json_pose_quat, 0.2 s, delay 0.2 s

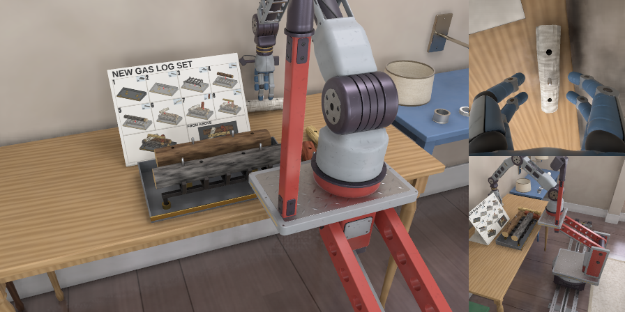R 913 -40 79, 0 0 -100, 98 -21 0, 68, tips 19 -42 146, 18 42 146, -18 42 146, -18 -42 147. Base. Camera -413 509 750, 79 -26 -56, -32 -95 -2
{"arm": {"position": [0.913, -0.040, 0.079], "rotation": [0.001, -0.777, -0.630, 0.000], "gripper": 0.068, "thumb": [0.019, -0.042, 0.146], "index": [0.018, 0.042, 0.146], "middle": [-0.018, 0.042, 0.146], "ring": [-0.018, -0.042, 0.147]}, "base": [0.000, 0.000, 0.000]}

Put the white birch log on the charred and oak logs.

{"arm": {"position": [0.918, -0.040, 0.035], "gripper": 0.060, "thumb": [0.019, -0.038, 0.146], "index": [0.018, 0.038, 0.146], "middle": [-0.018, 0.038, 0.146], "ring": [-0.018, -0.038, 0.147]}}
